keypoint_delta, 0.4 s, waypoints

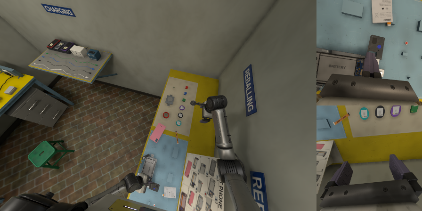R 300 659 257, -1 100 1, 19 -1 98, 94. L -62 893 -160, 55 82 -16, -27 0 -96, 0. Base. Camera 1799, 0 90 44, 100 0 0

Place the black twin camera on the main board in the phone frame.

R500500500 L498491501499499496501499504 B500500500
